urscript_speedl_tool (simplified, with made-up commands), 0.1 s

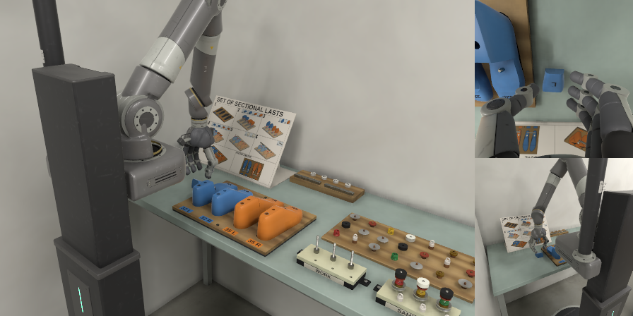R -133 635 1416, 0 100 0, -73 0 68, 55, tips 0 -40 175, 30 38 178, 0 38 178, -30 38 178. Base. Camera 709, 0 38 92, 100 -1 0

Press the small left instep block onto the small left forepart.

speedl(in_tool([0.001, 0.002, 0.107, 0.00, 0.00, 0.00]), a=5)
rq_move(178)
set_thumb([0.000, 0.000, 0.000])
set_index([0.000, 0.000, 0.000])
set_middle([0.000, 0.000, 0.000])
set_ring([0.000, 0.000, 0.000])
set_base([0.000, 0.000, 0.00])
